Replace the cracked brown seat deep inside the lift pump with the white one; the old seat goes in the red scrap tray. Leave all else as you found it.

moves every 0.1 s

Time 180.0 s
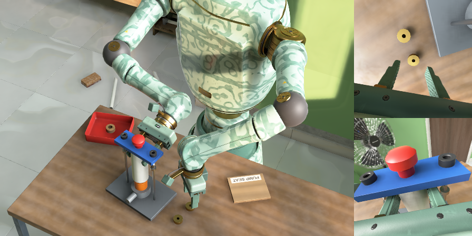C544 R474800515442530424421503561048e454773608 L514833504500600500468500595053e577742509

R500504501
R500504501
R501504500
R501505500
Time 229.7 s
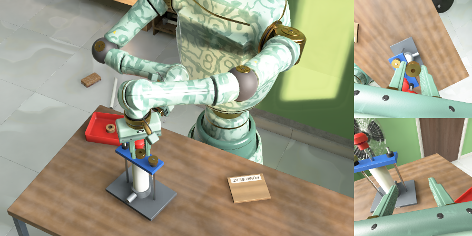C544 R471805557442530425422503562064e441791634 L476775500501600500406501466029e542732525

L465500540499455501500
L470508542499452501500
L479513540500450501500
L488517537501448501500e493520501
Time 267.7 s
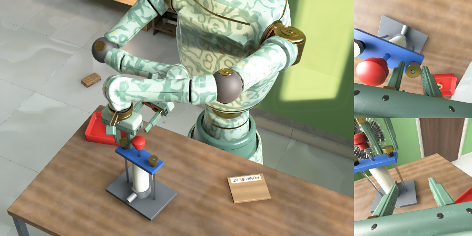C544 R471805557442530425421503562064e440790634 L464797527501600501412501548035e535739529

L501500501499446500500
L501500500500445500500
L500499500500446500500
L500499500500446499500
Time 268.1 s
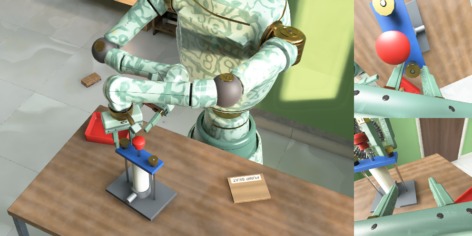C544 R471805557442530425421503562064e440790634 L464797527501600501409501459035e536743528

L501499500499445499500
L501500501499445500500
L500500501499446500500
L500499500500446500500
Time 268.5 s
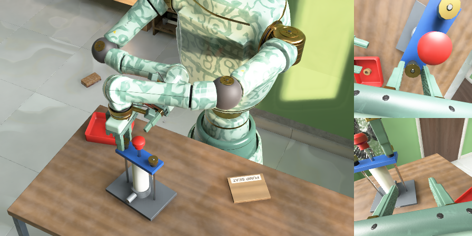C544 R471805557442530425421503562064e440790634 L464797527501600500468501405035e536745528

L500499500500445500500
L501500500500446499500
L501500501500464499500
L500500501499486500500
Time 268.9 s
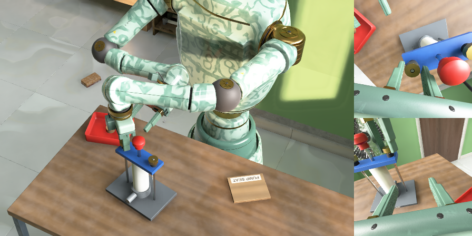C544 R471805557442530425421503562064e440790634 L464797527502600501535500406035e535747528

hold
L501499500500500500500
L501499500500500500491
hold
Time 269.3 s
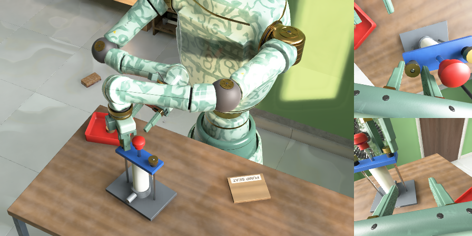C544 R471805557442530425421503562064e440790634 L464797527502600501541500409035e535747528

hold
hold
L500500500500502500500
L500500500500519500496
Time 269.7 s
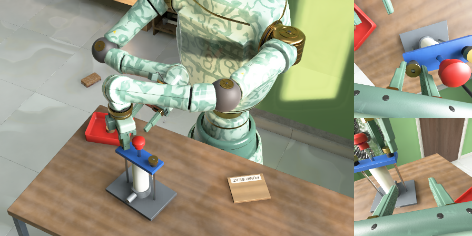C544 R471805557442530425421503562064e440790634 L464797527502600500536500407029e535747528

L500500500501540500500
L500500500501551500500
L501500500501554501500
L501500500501555501500
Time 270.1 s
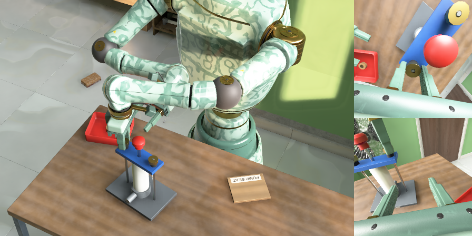C544 R471805557442530425421503562064e441790634 L464797527501600501462501408029e536745528

L501500500501555500500
L501500500500554500500
L500500500500555500500
L500500500501555500500
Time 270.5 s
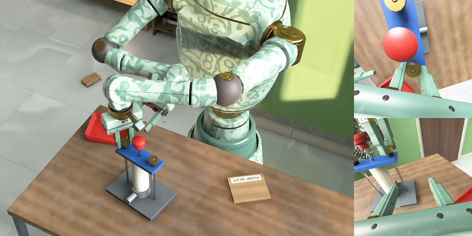C544 R471805557442530425421503562064e440790634 L464797528501600501406501465029e536742528

L500500500501554500500
L501500500500554500500
L501500500500555500500
L500500500501555500500
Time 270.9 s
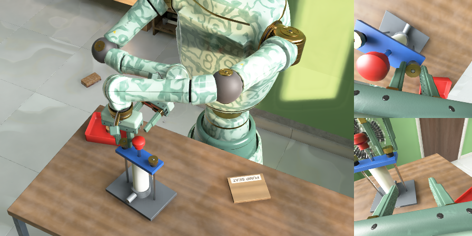C544 R471805557442530425421503562064e440790634 L464797528502600501411501545029e536739529

L500500500501554500500
L500500500501555501500
L500500500501554501500e501501499
L500500500501555501500
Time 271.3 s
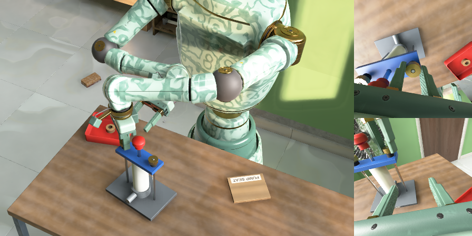C544 R471805557442530425421503562064e441790634 L464797527502600501462500593029e535738529

L500500500501555501500
L500500500501555501500
L500500500501554500500
L500500500501555500500
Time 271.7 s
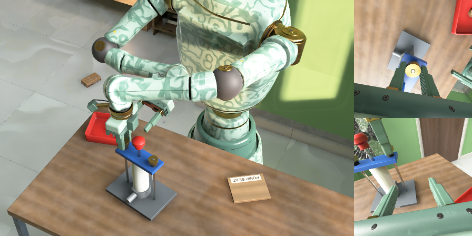C544 R471805557442530425421503562064e441790634 L464797527501600500542499591029e535737529

L500500500501555500500
L500500500501554500500
L500500500501554500500
L500500500501554500500
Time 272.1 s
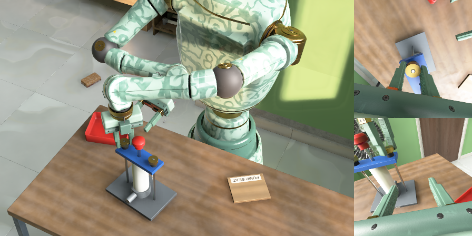C544 R471805557442530425421503562064e440790634 L464797527501600500595499531029e535735530

L500500500501555500500
L500500500501555500500
L500500500501553500500
L501500500501536500500
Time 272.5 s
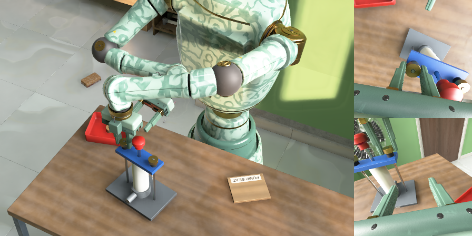C544 R471805557442530425421503562064e440790634 L464797527501600501584499446029e535734530

L501500500500515500500
hold
hold
L500500500500500500510
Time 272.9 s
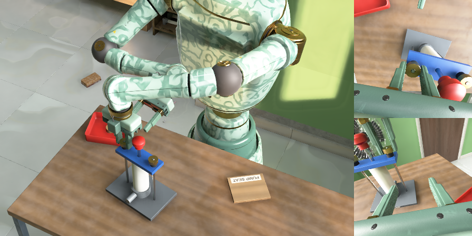C544 R471805557442530425421503562064e440790634 L464797527502600501580499441029e535734530

L500500500500500500506
hold
hold
L501499501500491500500
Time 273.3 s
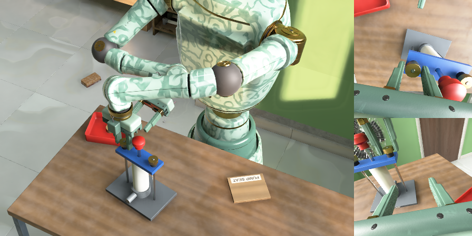C544 R471805557442530425421503562064e441790634 L464797527502600501581499442035e535734530

L501499501500471500500
L501499501499455500500
L500500500499449500500
L500500500500448500500
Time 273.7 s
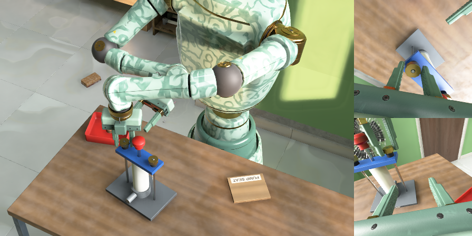C544 R471805557442530425421503562064e441790634 L464797527501600501600499504035e535735530

L500499501500448500500
L501499501499448500500
L501500501499448500500e499505498
L500500500500448500500
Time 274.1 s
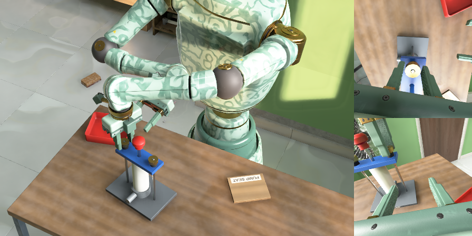C544 R471805557442530425421503562064e441790634 L464797528501600501568498573035e535736529

L500500500500448500500
L500499500499447499500
L501499501499448499500
L501499501499449500500
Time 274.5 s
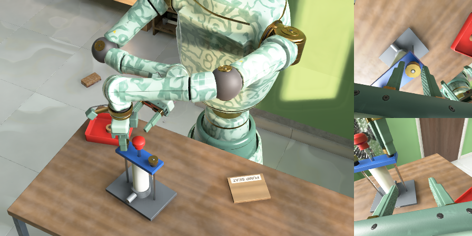C544 R471805557442530425421503562064e441790634 L464797527502600501496499600035e535737529

L500500500499448500500
L500500500500448500500
L500500501499448500500
L501499501499456500500
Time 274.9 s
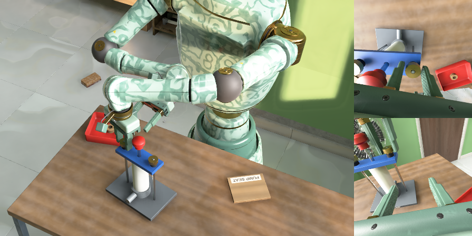C544 R471805557442530425421503562064e441790634 L464797527501600501428501569035e536739529

L501499501500476500500
hold
hold
L500500500500500500488
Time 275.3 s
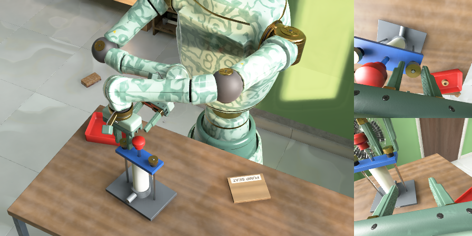C544 R471805557442530425421503562064e441790634 L464797527501600501419501559035e536739529

hold
hold
hold
L501499500500502500492
L500499500500516500500
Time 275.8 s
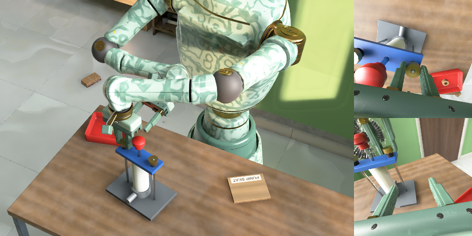C544 R471805557442530425421503562064e441790634 L464797527501600501420500560028e536739529

L500500500500535500500
L500500501500545500500
L500500500500547500500e500500500
L500500500501547500500
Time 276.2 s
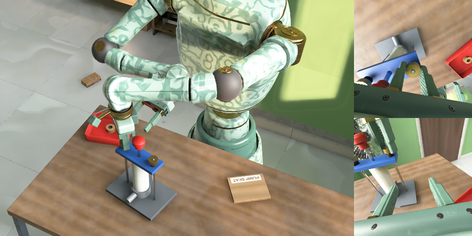C544 R471805557442530425421503562064e441790634 L464797527502600500477500597028e535738529

L501500500501547500500
L501500500501547500500
L500500500501548500500
L500500500501543500500
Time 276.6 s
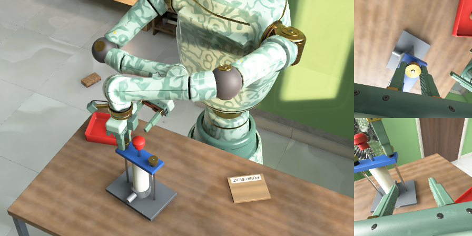C544 R471805557442530425421503562064e440790634 L464797527502600500546499589028e535737530

L500500500501536500500
L501500500501528500500
L501500500501521500500
L500500500501517500500
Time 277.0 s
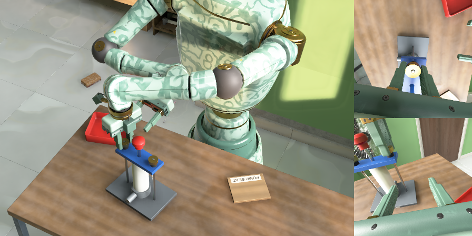C544 R471805557442530425421503562064e440790634 L464797527501600500576499565028e535736530

L500500500501517500500
L500500500501518500500
L500500500501517500500
L501500500501513500500
